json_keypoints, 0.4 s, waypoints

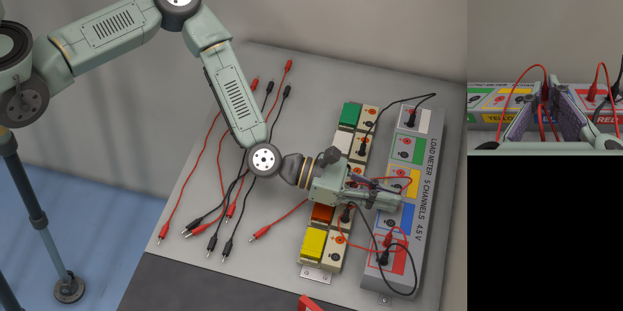R 925 -149 82, 94 -32 -8, -32 -95 1, 11. Base. Camera 621 -873 1084, 1 64 -77, 100 -2 -1
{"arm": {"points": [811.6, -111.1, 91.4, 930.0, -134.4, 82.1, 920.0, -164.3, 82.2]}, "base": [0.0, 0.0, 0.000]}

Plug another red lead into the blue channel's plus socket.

{"arm": {"points": [811.5, -112.1, 93.7, 931.6, -130.5, 84.2, 918.3, -170.0, 84.1]}, "base": [0.1, -0.1, 0.000]}
